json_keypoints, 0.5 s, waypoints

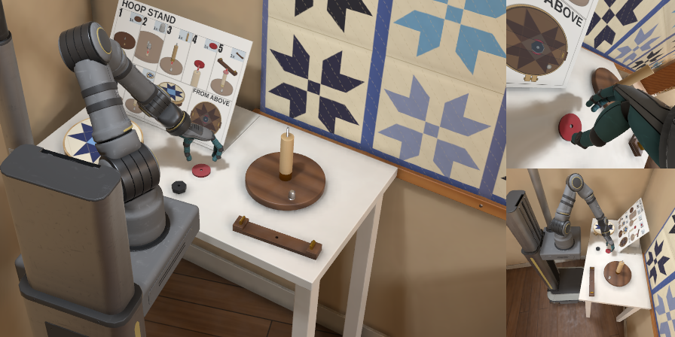R 404 3 50, 0 -1 -100, 46 -89 1, 50, tips 12 8 105, 20 70 105, 5 71 105. Base. Camera -1040 -696 1425, 70 27 -66, 37 -93 1
{"arm": {"points": [404.4, 3.6, 170.0, 388.5, 33.9, 49.8, 420.4, -28.3, 50.2], "thumb": [12.2, 7.9, 104.6], "index": [20.0, 70.2, 105.3], "middle": [5.2, 70.6, 105.4]}, "base": [0.0, 0.0, 0.000]}

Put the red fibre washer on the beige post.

{"arm": {"points": [403.4, 4.7, 150.4, 385.8, 35.2, 30.4, 421.3, -25.4, 30.4], "thumb": [12.5, 7.0, 104.6], "index": [20.4, 70.6, 105.3], "middle": [5.1, 70.9, 105.4]}}
